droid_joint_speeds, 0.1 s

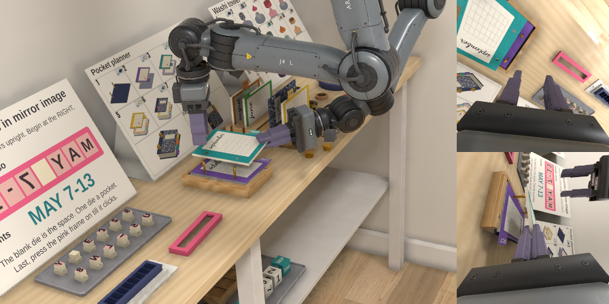R joints -8 12 -75 73 33 22 96, 246 124 83, 71 70 -12, 0 17 99, 5. L joints -20 1 4 122 10 -102 13, 309 282 160, 0 0 -100, -43 90 0, 42. Torso joints 691. Base. Camera -454 1442 770, 47 -77 -43, -87 -48 -9

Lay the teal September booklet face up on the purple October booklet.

[0.01, -0.15, 0.01, -0.16, -0.01, 0.04, -0.02, 1.00, 0.00, 0.00, 0.01, 0.00, 0.00, 0.00, -0.01, 0.55, 0.000, 0.000, 0.000, 0.00]
